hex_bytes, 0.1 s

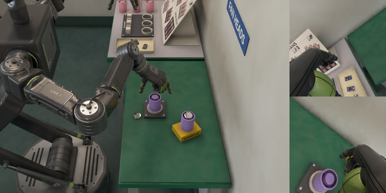R 40 843 928, -1 100 1, 100 2 -3, 71, tips 15 -12 123, 15 105 124, 6 43 78, -10 40 66, -21 39 59. L -103 680 1309, 0 100 0, -100 0 -3, 96, tips 15 12 123, 21 -106 124, 4 -106 125, -13 -107 122, -28 -104 102. Camera 952, 0 69 73, 100 0 0

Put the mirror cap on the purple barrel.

800800800800800800405800800800800800800800800800800800800800800800800800800800800800000800800800800800800800800800800800800800800800
